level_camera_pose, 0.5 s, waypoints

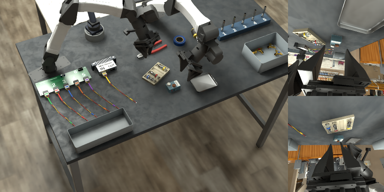R 55 1346 1284, 45 82 -36, 62 1 79, 26. L 236 1399 1213, -59 76 -29, 44 0 -90, 62. Camera 1467, 2 79 61, 100 -3 0
R514836571545582464562501579026 L559850553441576471544500410062

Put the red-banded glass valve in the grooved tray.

done
